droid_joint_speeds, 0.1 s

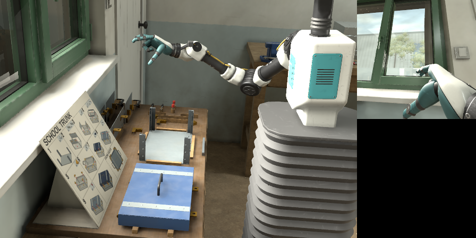R joints 28 39 99 76 -25 5, 644 -310 355, 70 61 -36, 60 -24 76, 96, tips 15 -12 123, 24 105 124, 6 106 125, -10 40 67, -21 39 59. Torso joints 312. Base. Camera 396 1415 765, 4 -92 -38, -100 -7 4

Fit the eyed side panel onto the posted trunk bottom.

[0.22, -0.14, -0.21, 0.03, -0.76, -0.36, 0.00, 0.000, 0.000, 0.000, 0.000, 0.000, 0.000, 0.000, 0.000, 0.000, 0.000, 0.000, 0.000, 0.000, 0.000, 0.000, 0.000, 0.000, 0.000, 0.00]
